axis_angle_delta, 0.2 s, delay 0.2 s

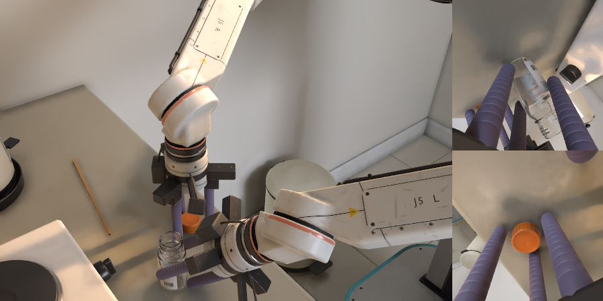R 726 -228 14, 0 0 -100, 92 38 0, 54. L 809 -133 41, 36 -64 -68, 92 14 37, 51. Camera 1068 317 665, -48 -63 -61, -79 61 1

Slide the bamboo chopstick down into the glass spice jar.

right position: 0.4 -0.7 2.6; rotation: -0.10 -0.56 -0.83 1.8
left position: 0.0 0.0 0.0; rotation: 0.99 -0.13 0.03 0.1; gripper: 3.8
